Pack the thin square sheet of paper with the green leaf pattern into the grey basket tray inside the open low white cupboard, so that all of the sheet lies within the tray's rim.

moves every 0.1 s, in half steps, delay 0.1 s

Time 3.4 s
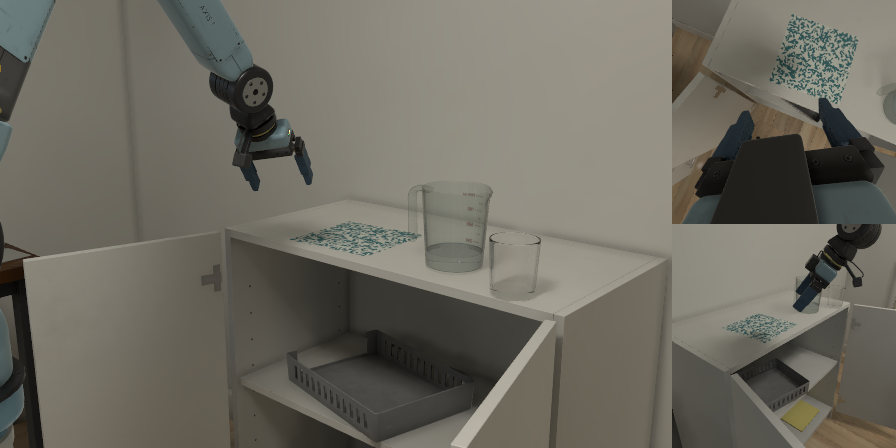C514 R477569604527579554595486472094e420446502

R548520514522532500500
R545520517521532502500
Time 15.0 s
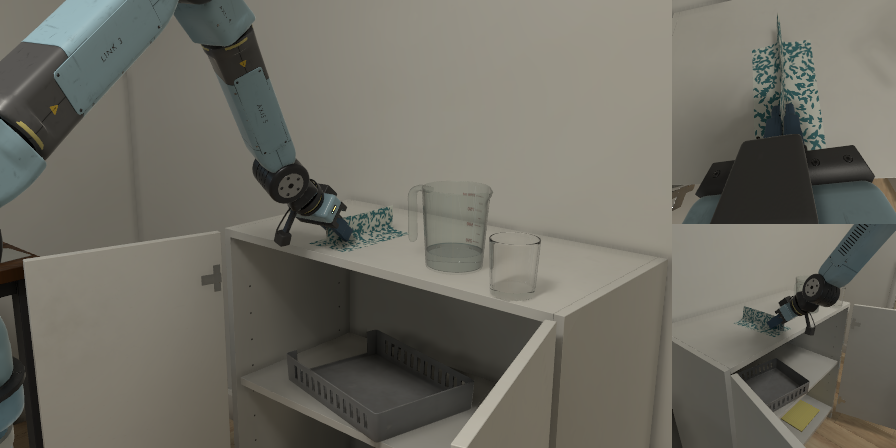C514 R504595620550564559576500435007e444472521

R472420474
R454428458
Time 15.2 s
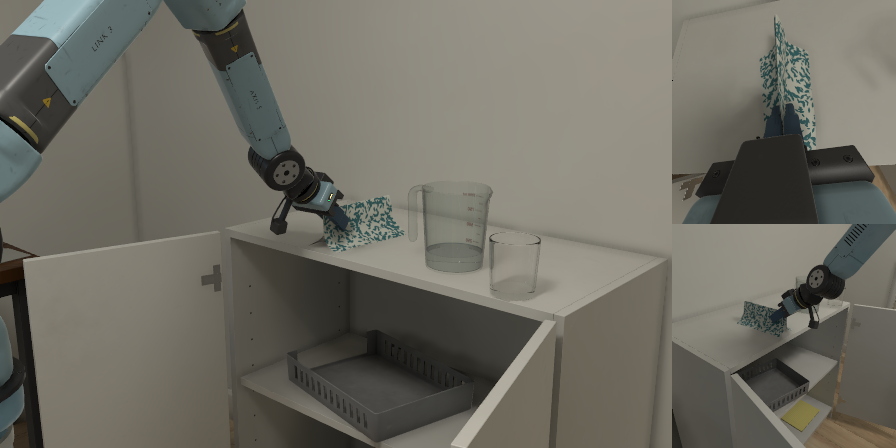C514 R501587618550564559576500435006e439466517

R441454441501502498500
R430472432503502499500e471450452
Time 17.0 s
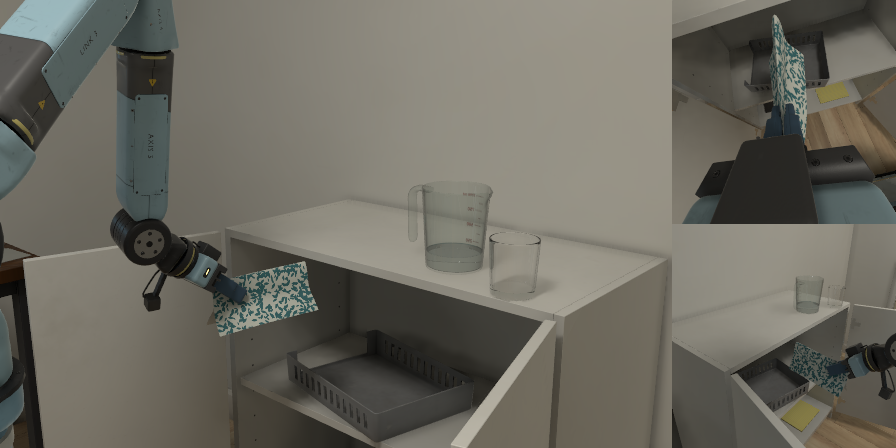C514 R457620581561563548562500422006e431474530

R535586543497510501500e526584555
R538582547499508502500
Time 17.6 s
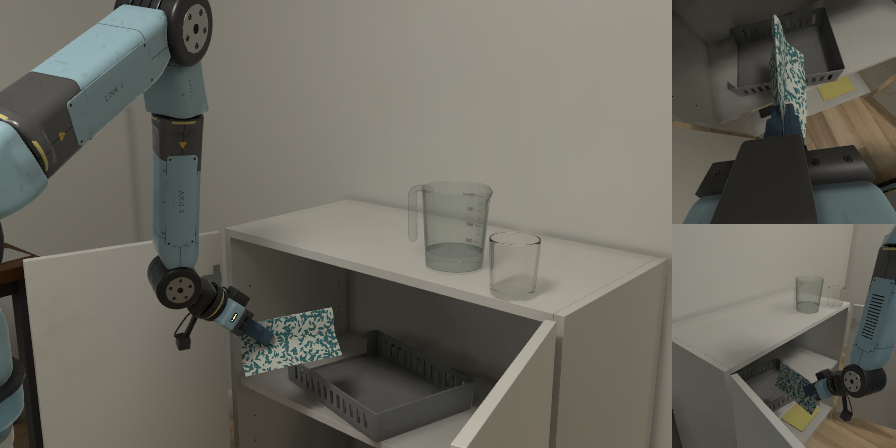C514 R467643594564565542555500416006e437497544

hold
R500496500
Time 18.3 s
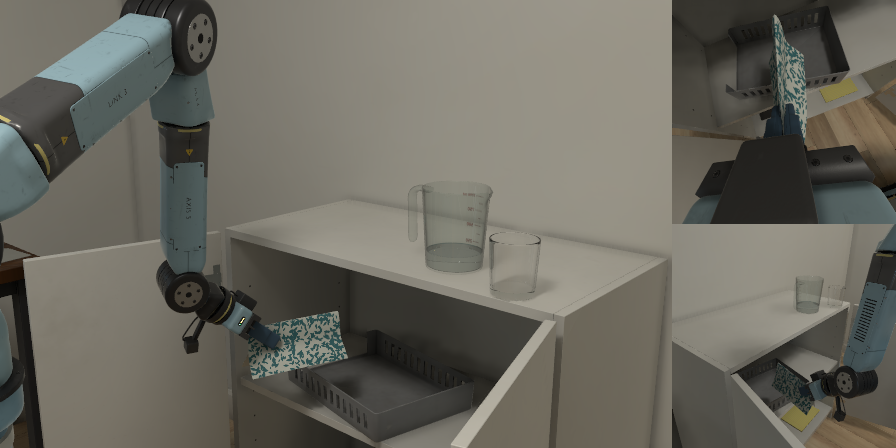C514 R472645598564565542555500416006e439500544

R577510549e528530500
R587510553
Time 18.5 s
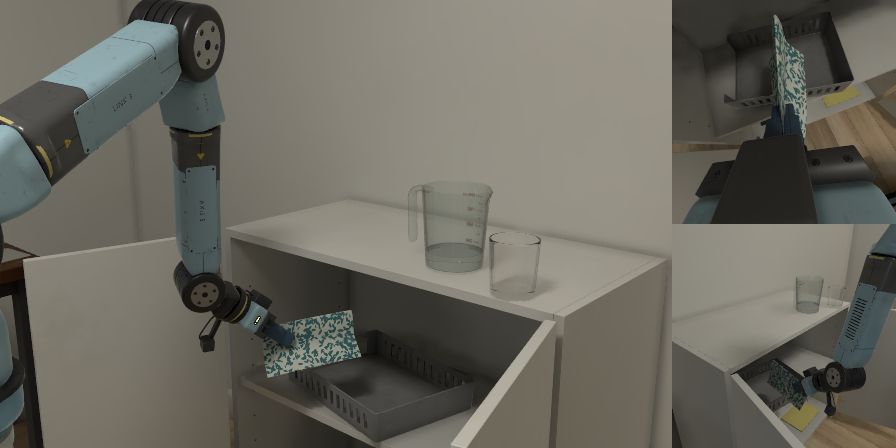C514 R480646603565564542554500416006e442503544

R587510553503500499500
R585508552
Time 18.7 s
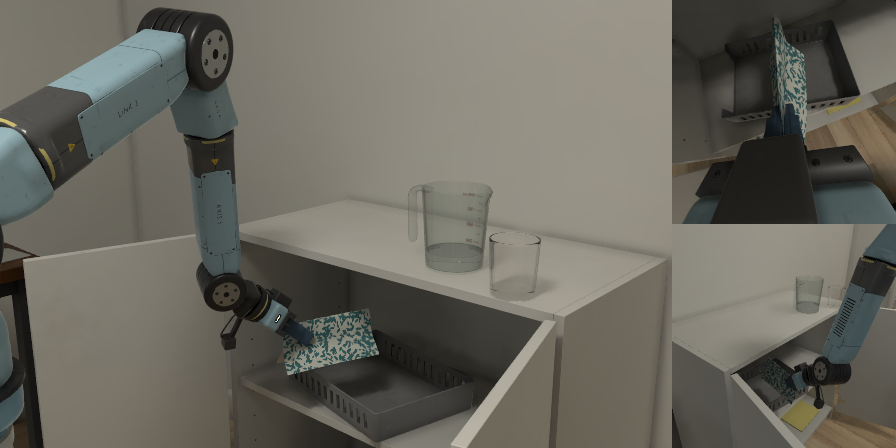C514 R489648609565564542554500416006e444507544

R586510550501498496500e527542502
R585510552e529548503
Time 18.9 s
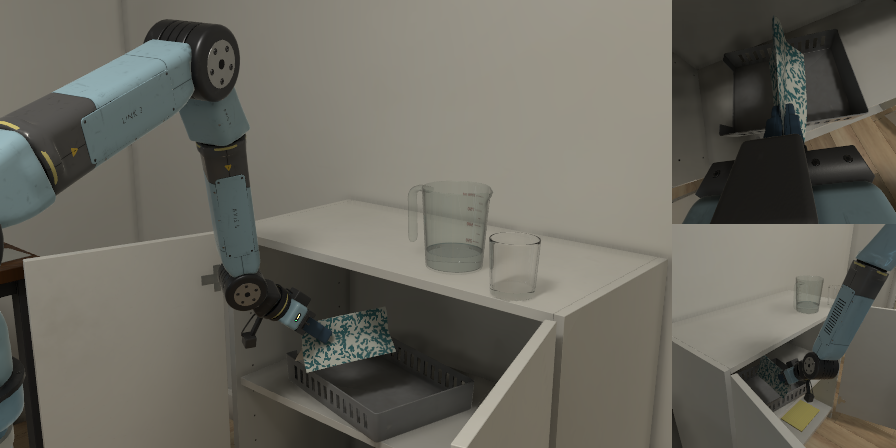C514 R499649614565563542555500416006e447511545

R581520551503500499500e526556506
R562542539502500501500e522570511
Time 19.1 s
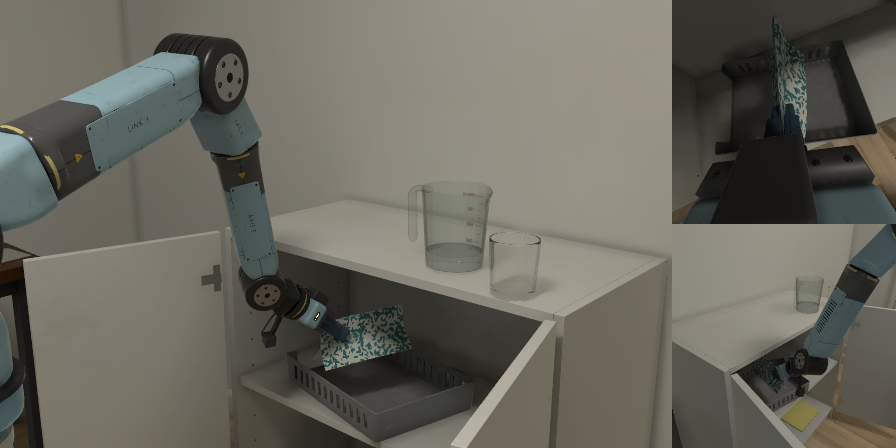C514 R507651620566562543555500416006e450517545

R540570524499500502500e519582512
R519586512499500504500e515586512
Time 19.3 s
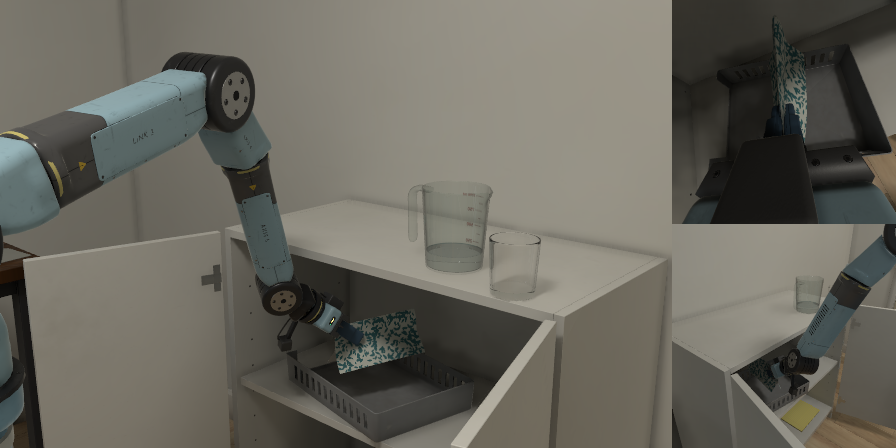C514 R512658623565563542554500416006e452525547

R505590504499500504500e511584511
R498580499496500505500e505572508
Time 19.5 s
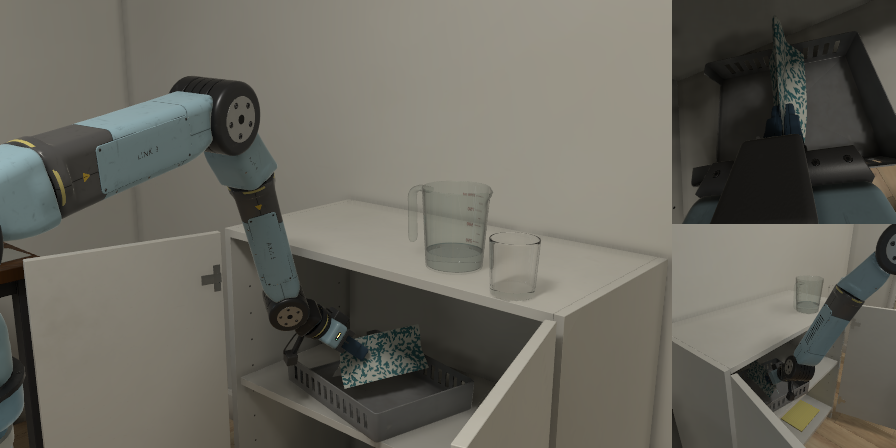C514 R513668624564564542554500416006e453534548

R498564499496500505500
R500542500499500504500
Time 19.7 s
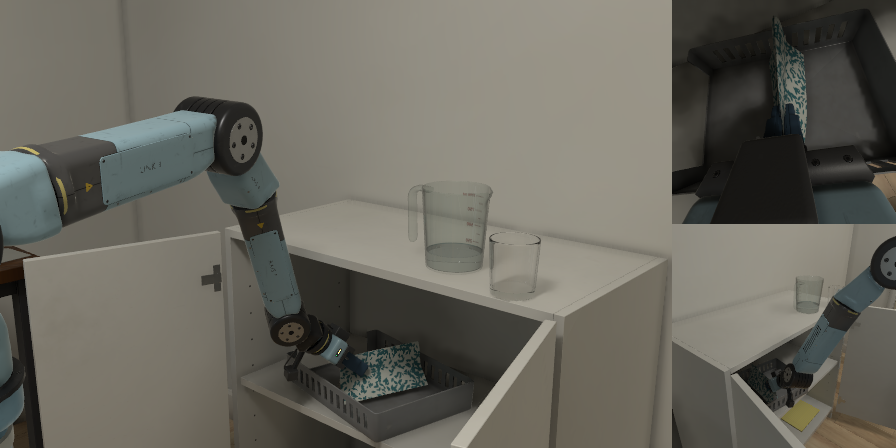C514 R513675624563566541554500416006e453540549

R498528499
R500514500499500502500
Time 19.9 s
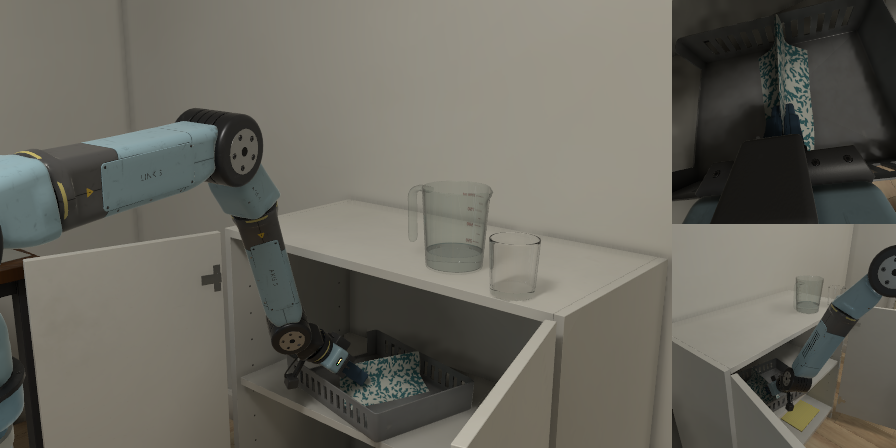C514 R513679624563567541554500416006e453543549

hold
R501498498
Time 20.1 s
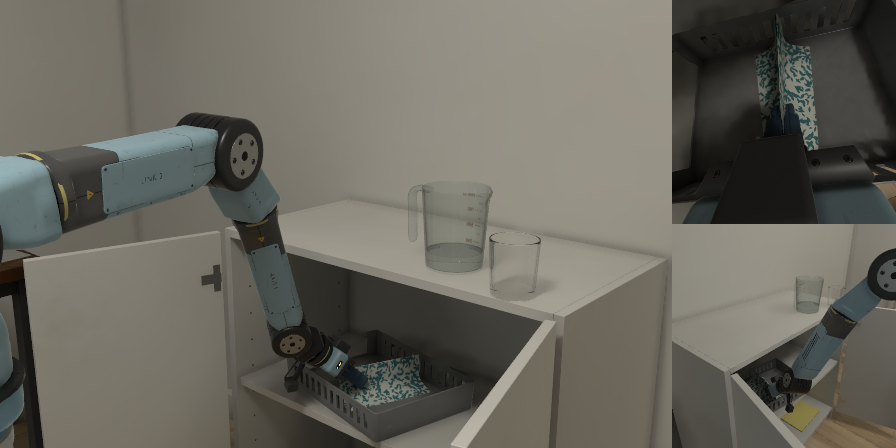C514 R513679624562567540554500416006e453544549

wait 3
R500496500500500500540
R500494500500500500540
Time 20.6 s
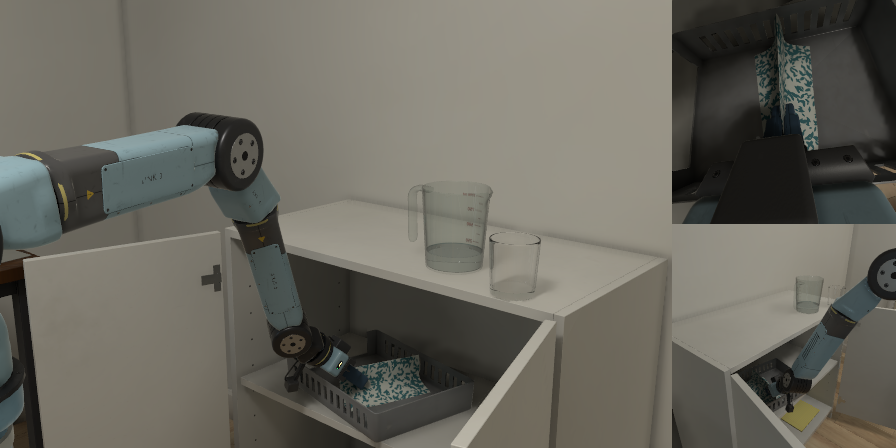C514 R513679623562567540554500416006e453544549

R500494500500500500540
R500496500500500500540
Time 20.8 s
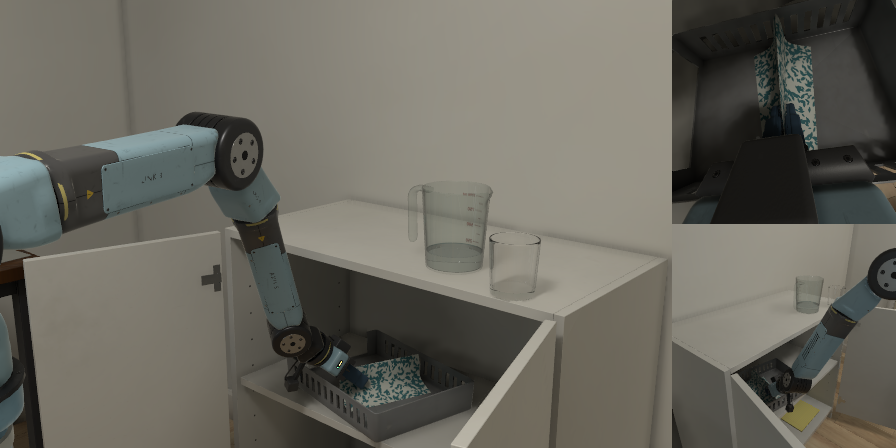C514 R513679624562567540554500416022e453543549

R500494500500500500540
R499492497500500500540
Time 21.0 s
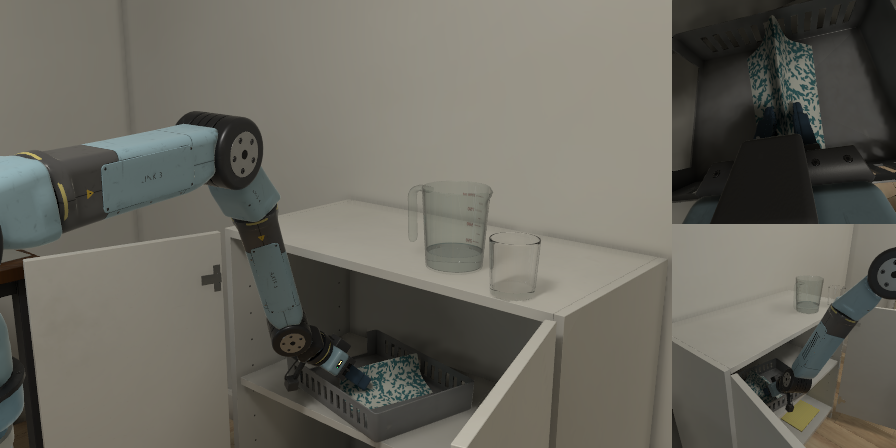C514 R513679624562567540554500416035e453543549

R493482495501500498540
R487468490501500498540
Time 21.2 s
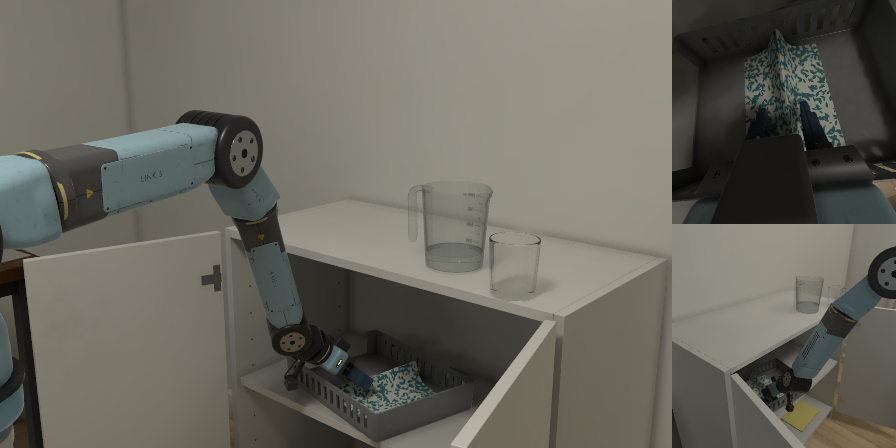C514 R512678623562567540554500416053e453542549

R474446484503498497536
R461434472504498495500e498426489
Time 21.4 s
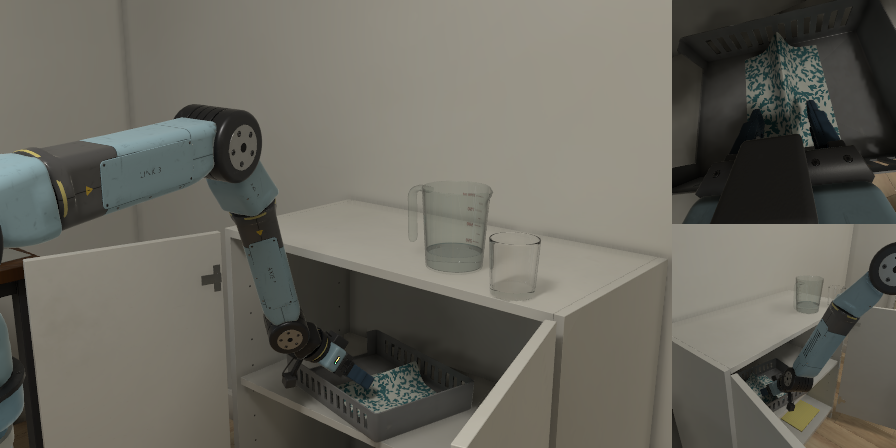C514 R511674622563566541555500416071e452536548

R449428465e492418488
R439432459501500496500e484420492
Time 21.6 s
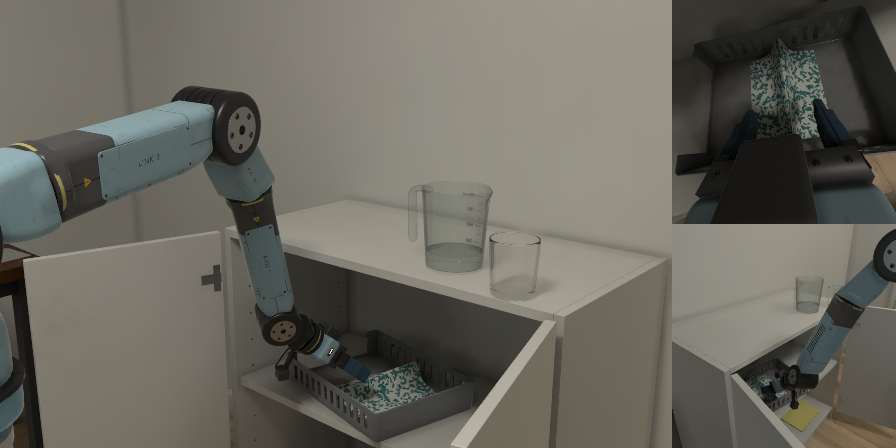C514 R506667619564564542555500417089e452527547

R428442455e478426491
R423452451e475434492
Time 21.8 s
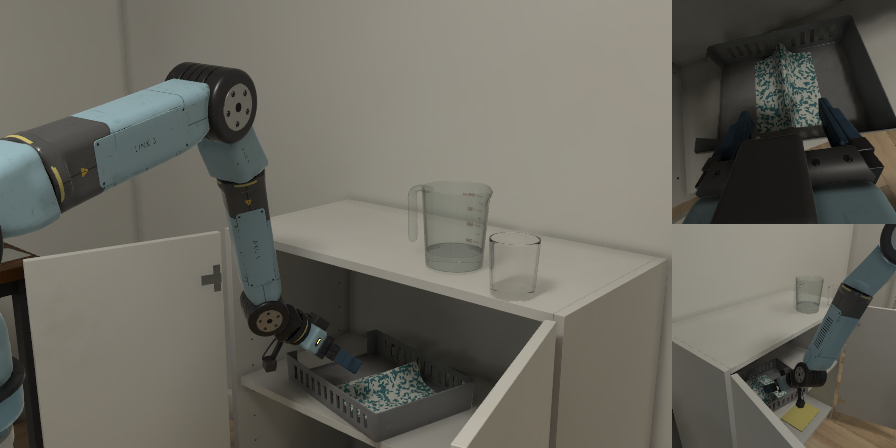C514 R499660614565563543555500417094e450519546

R421458448e474440494
R420460445499502502500
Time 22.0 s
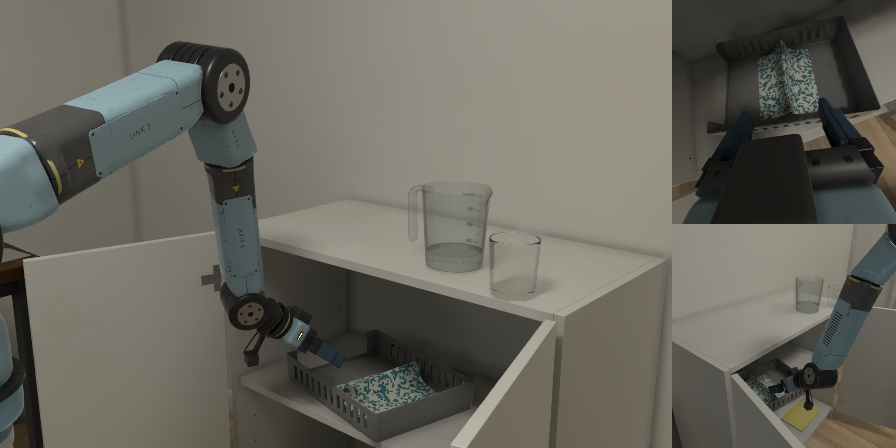C514 R491655609565563543556500417094e447512545

R420462447
R423462449499500502500e470452495
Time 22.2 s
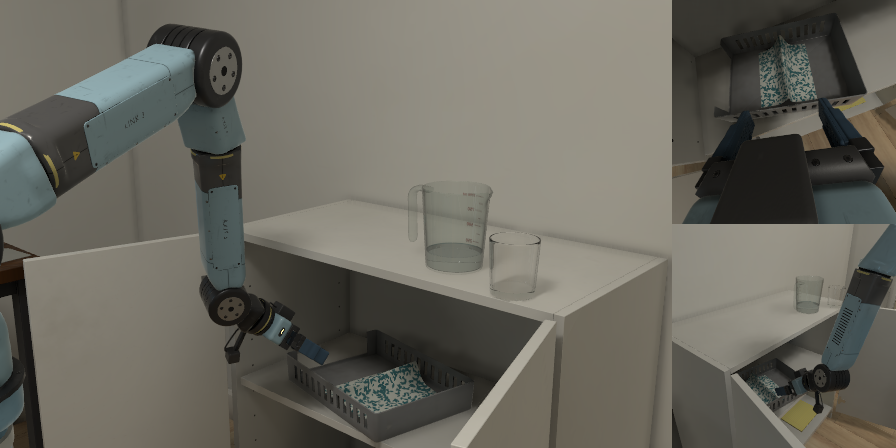C514 R482651603564564543555500417094e443506545

R438470456e479462494
R455478467e482474495
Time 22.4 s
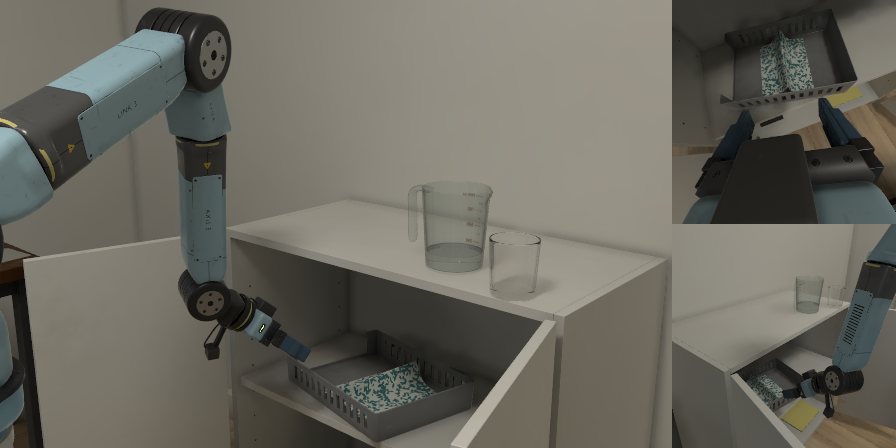C514 R474647598564564543555501417094e441502544

R474490484e489488500
hold
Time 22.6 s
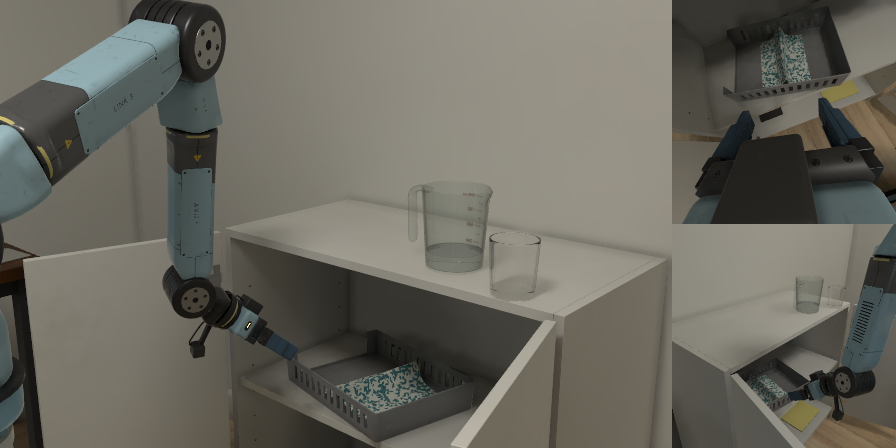C514 R470646595564564543556501417094e440500543

R500498500
hold
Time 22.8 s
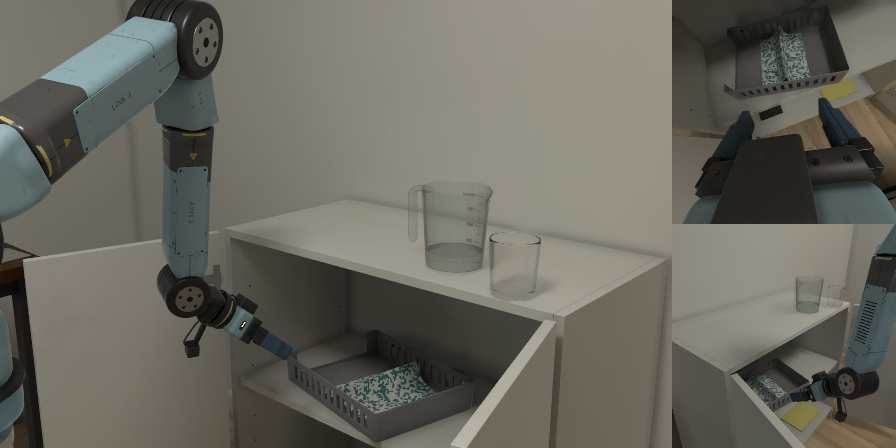C514 R470646595564564543555500417094e440500544

hold
hold
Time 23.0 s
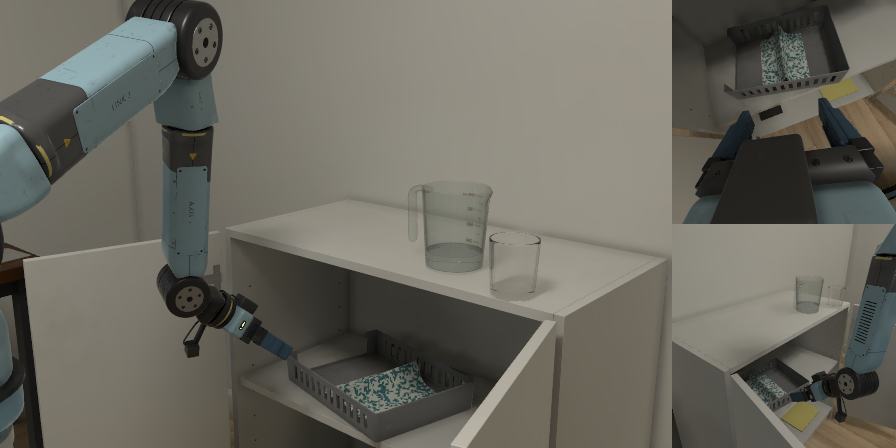C514 R469646595564564543555500417094e440500544

hold
hold
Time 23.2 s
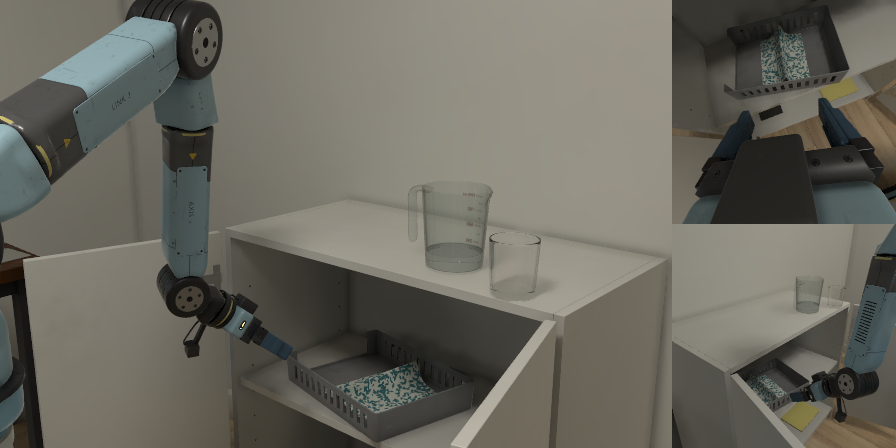C514 R469646595564564543555500417094e440500544

hold
hold
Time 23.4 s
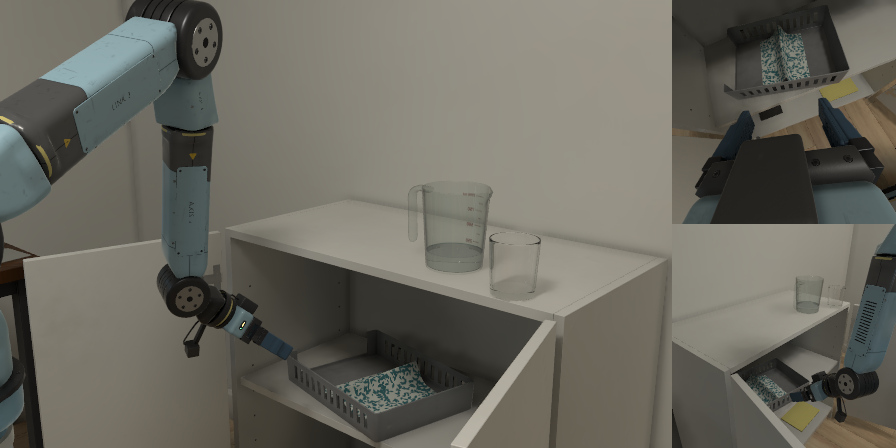C514 R470646595564564543555500417094e440500544

hold
hold
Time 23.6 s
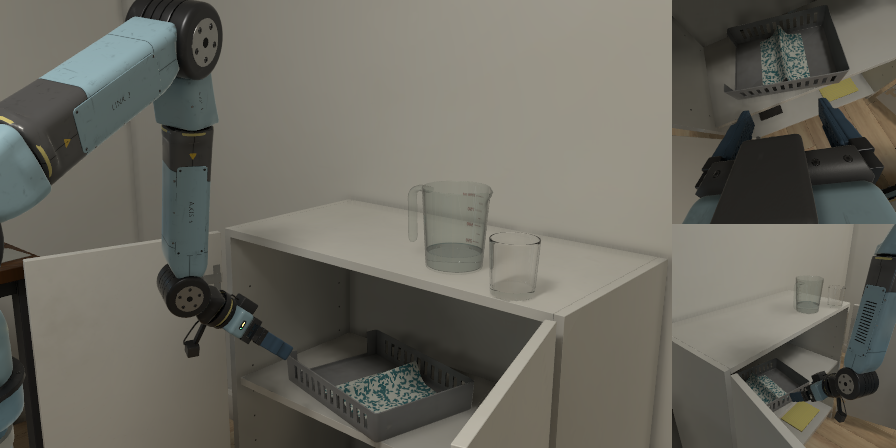C514 R470646595564564543555500417094e440500544

done
